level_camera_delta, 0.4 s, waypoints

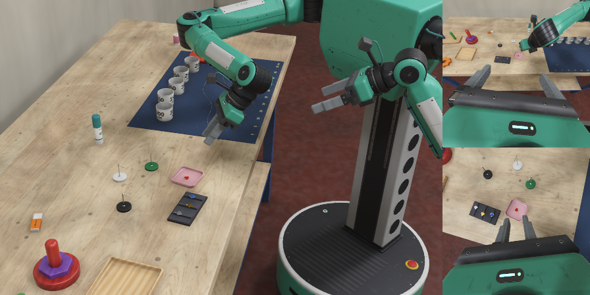R -29 856 1331, -58 81 -10, -16 1 99, 28. L 243 666 1202, -83 51 23, 34 12 93, 110. Camera 991, 0 56 83, 100 -1 0

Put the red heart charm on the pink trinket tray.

done
